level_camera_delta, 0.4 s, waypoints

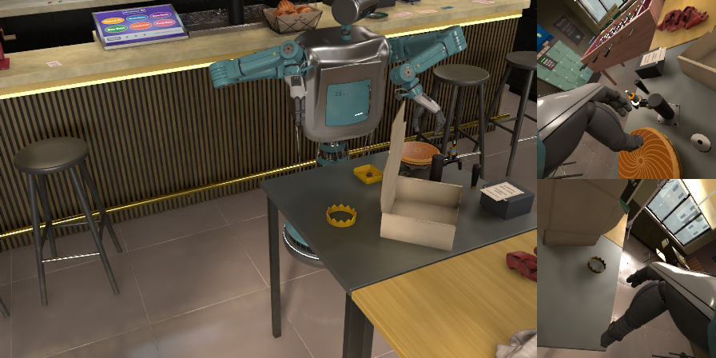R 85 726 1682, 0 100 0, 6 0 -100, 96, tips 15 -12 123, 21 106 124, 4 106 125. L 549 813 1723, 1 100 -1, -95 1 32, 50, tips 15 -14 124, 24 -79 125, 6 -79 125. Base. Camera 997, -2 50 86, 100 3 0

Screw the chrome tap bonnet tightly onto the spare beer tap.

R500501500 L430548455500510501499t500500500i500500500m500500500 B500500500
